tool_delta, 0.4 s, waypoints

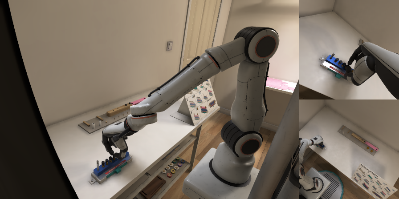R -116 546 602, 0 100 1, -76 -1 65, 0, tips 24 51 155, 26 79 157, 9 64 90, -14 61 80, -31 59 73. Base. Camera 1406, 3 41 91, 100 -7 0

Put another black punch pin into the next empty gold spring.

R500500500501501499508t500494500i499509500m500498511r500497508l501497507 B500500500
